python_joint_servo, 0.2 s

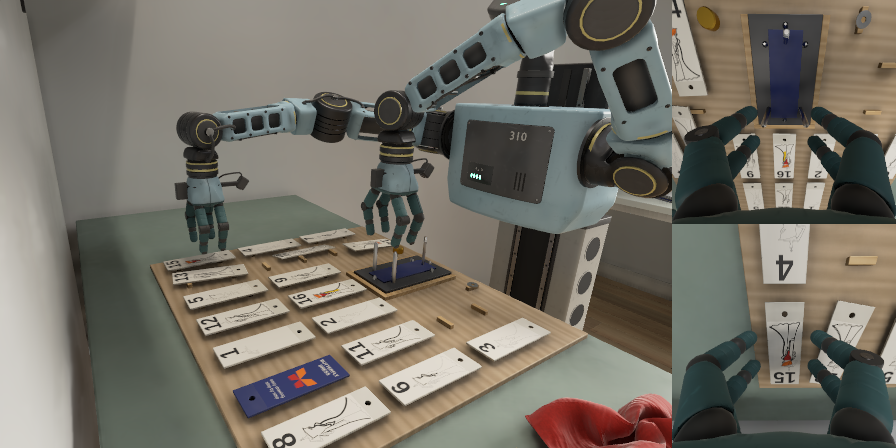R joints 100 21 -118 35 -65 84 99, 638 -285 60, 0 0 -100, -2 100 0, 55, tips 19 -36 131, 19 36 131, -19 36 131, -19 -35 131. L joints 142 -1 -125 104 -36 57 160, 363 -37 109, 0 0 -100, -1 100 0, 55, tips 19 36 131, 19 -36 131, -19 -36 131, -19 36 131. Torso joints 580. Base. Camera 837 515 357, -51 -80 -31, -85 53 3
right.servo_j([1.744, 0.375, -2.057, 0.615, -1.132, 1.465, 1.730])
right.gripper.move(0.055)
right.move_thumb(0.019, -0.036, 0.131)
right.move_index(0.019, 0.036, 0.131)
right.move_middle(-0.019, 0.036, 0.131)
right.move_ring(-0.019, -0.035, 0.131)
left.servo_j([2.484, -0.015, -2.190, 1.808, -0.626, 1.000, 2.793])
left.gripper.move(0.055)
left.move_thumb(0.019, 0.036, 0.131)
left.move_index(0.019, -0.036, 0.131)
left.move_middle(-0.019, -0.036, 0.131)
left.move_ring(-0.019, 0.036, 0.131)
torso.move(0.580)
base.move(0.000, 0.000, 0.000)

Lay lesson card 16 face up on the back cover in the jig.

right.servo_j([1.745, 0.376, -2.057, 0.618, -1.132, 1.466, 1.731])
right.move_ring(-0.019, -0.036, 0.131)
left.servo_j([2.332, -0.055, -2.266, 1.557, -0.660, 1.064, 2.652])
